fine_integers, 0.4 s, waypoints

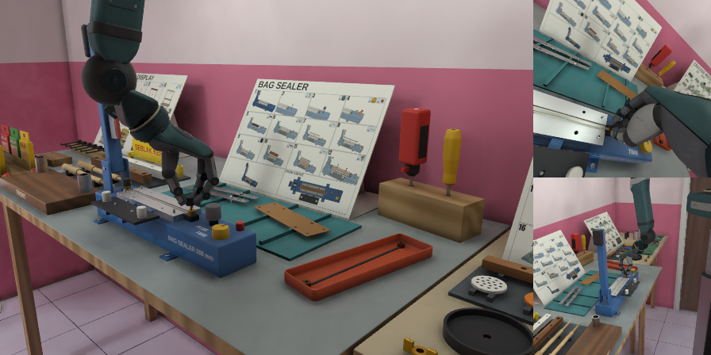R 266 -369 898, 8 2 -100, 35 -94 1, 8, tips 15 34 124, 24 57 126, 7 58 124. Base. Camera -499 -459 1138, 96 -5 -26, -6 -100 -1
26616,-36871,89801,-30827,-5504,-1322,766,1532,3445,12374,2359,5656,12554,651,5766,12447,0,0,0

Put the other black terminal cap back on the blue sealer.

26630,-36911,89334,-30838,-5489,-1304,0,1594,4347,12080,2259,5156,12354,651,5466,12447,-4,0,-3
